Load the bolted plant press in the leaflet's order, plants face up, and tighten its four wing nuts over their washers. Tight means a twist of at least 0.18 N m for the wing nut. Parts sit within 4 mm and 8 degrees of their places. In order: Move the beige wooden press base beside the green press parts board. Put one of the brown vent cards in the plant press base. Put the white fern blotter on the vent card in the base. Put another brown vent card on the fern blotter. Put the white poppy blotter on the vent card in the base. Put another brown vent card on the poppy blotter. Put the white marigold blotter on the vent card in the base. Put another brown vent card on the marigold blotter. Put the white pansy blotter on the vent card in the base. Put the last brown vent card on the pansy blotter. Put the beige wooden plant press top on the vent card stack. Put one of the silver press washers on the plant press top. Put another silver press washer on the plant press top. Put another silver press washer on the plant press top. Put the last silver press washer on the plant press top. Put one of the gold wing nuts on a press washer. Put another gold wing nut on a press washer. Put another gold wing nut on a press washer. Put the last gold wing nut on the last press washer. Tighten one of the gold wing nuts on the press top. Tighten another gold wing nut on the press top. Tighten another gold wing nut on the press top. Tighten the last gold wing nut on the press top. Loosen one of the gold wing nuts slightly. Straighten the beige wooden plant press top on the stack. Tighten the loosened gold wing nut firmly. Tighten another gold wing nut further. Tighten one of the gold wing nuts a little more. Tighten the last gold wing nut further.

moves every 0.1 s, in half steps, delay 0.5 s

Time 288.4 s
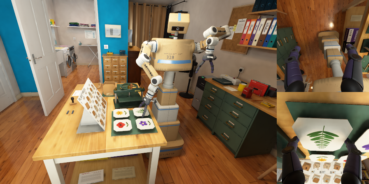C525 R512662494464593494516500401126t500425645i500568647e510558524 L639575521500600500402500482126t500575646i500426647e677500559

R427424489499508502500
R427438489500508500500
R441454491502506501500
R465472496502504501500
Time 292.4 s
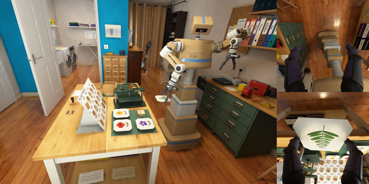C525 R561643530463593496511500401125t500427646i500568646e561545569 L707575561500600500402500482126t500575646i500426647e745499603

B422500503
B423501502
B423501502
B426500503
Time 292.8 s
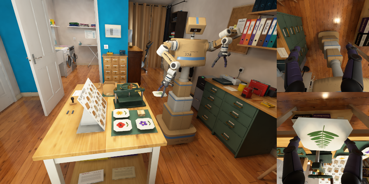C525 R557643553463593496511500401125t500427646i500568646e558545589 L703575586500600500402500481126t500575646i500426647e741499624

B428500503
B430500502
B434501502
B440500502
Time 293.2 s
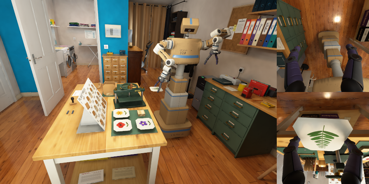C525 R552643587463593496512500401125t500427646i500568646e552545627 L697575620500600500402500480126t500575646i500426647e734500663

B446500502
B452500501
B458501501
B465500501
